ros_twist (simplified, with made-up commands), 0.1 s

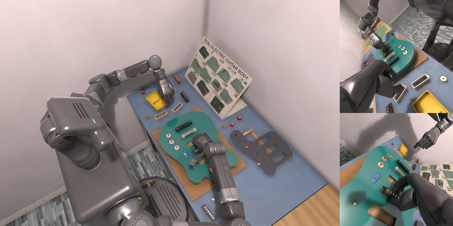R 398 9 897, 12 0 -99, -2 100 0, 13, tips 16 32 124, 24 60 125, 6 59 126, -10 43 56, -22 42 51. L 387 334 958, 0 0 -100, 8 100 0, 6, tips 15 -32 125, 15 -62 126, 6 -43 74, -10 -40 66, -21 -39 59. Base. Camera 126 -319 1890, 21 50 -84, 86 -51 -9

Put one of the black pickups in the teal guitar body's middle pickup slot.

right_twist: {linear: {x: 0.008, y: 0.002, z: -0.023}, angular: {x: -0.05, y: 0.26, z: 0.00}}
right_gripper: {position: 0.000}
right_thumb: {thumb_x: 0.000, thumb_y: 0.000, thumb_z: 0.000}
right_index: {index_x: 0.000, index_y: 0.000, index_z: 0.000}
right_middle: {middle_x: 0.000, middle_y: 0.000, middle_z: 0.000}
right_ring: {ring_x: 0.000, ring_y: 0.000, ring_z: 0.000}
right_little: {little_x: 0.000, little_y: 0.000, little_z: 0.000}
left_twist: {linear: {x: 0.000, y: 0.000, z: 0.000}, angular: {x: 0.00, y: 0.00, z: 0.00}}
left_gripper: {position: 0.006}
left_thumb: {thumb_x: 0.000, thumb_y: 0.000, thumb_z: 0.000}
left_index: {index_x: 0.000, index_y: 0.000, index_z: 0.000}
left_middle: {middle_x: 0.000, middle_y: 0.000, middle_z: 0.000}
left_ring: {ring_x: 0.000, ring_y: 0.000, ring_z: 0.000}
left_little: {little_x: 0.000, little_y: 0.000, little_z: 0.000}
cmd_vel: {linear: {x: 0.000, y: 0.000}, angular: {z: 0.00}}
